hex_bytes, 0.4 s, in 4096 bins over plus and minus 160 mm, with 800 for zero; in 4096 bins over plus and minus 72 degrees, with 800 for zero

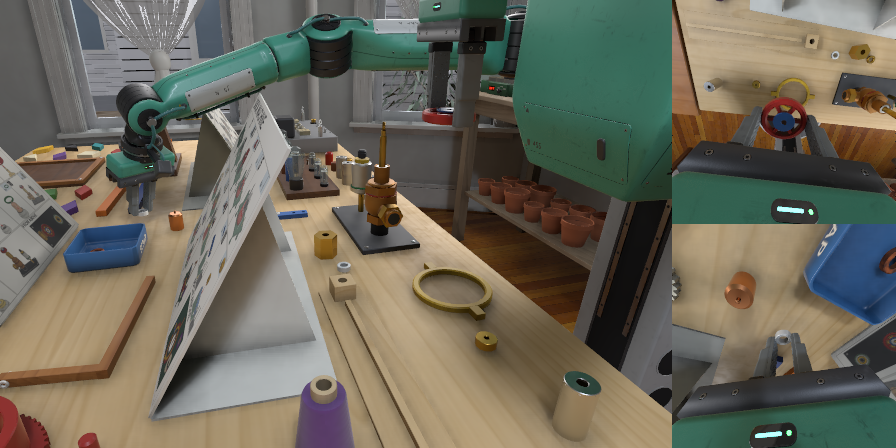R -392 302 793, -28 94 20, -60 0 -80, 19. L 129 73 495, 1 100 0, -20 0 98, 59. Base. Camera 344, 0 40 92, 100 0 0

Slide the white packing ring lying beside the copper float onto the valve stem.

6C27B43198068027FBFFF8008008008008008008E3800800800
